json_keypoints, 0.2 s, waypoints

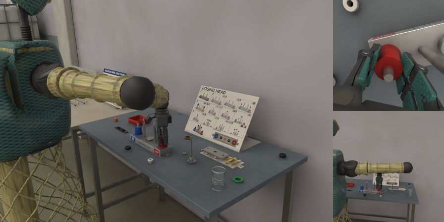R 500 -426 73, -1 1 -100, 55 83 0, 38. Base. Camera -377 -1515 668, 61 73 -30, 76 -65 -4
{"arm": {"points": [500.3, -427.0, 193.5, 483.5, -450.6, 73.4, 515.7, -402.1, 73.5]}, "base": [0.0, 0.0, 0.000]}

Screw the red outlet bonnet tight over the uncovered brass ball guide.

{"arm": {"points": [500.5, -426.9, 193.0, 477.4, -440.6, 73.2, 522.1, -413.2, 72.9]}}
